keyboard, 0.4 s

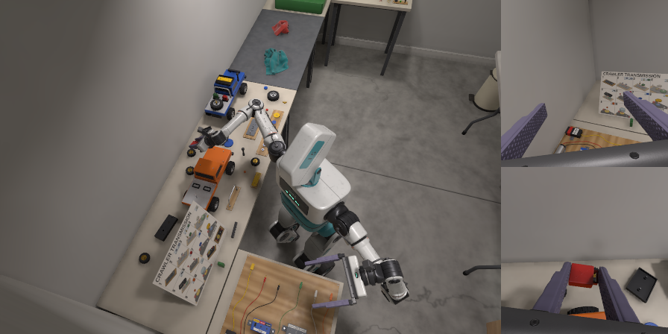R -415 1396 1087, -66 64 39, 51 0 86, 45. L 136 1133 252, -95 30 -7, -8 -1 100, 128. Base. Camera 2441, -6 84 55, 100 7 0

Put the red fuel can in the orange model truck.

R> a1 x4 B -28 2 -9.7
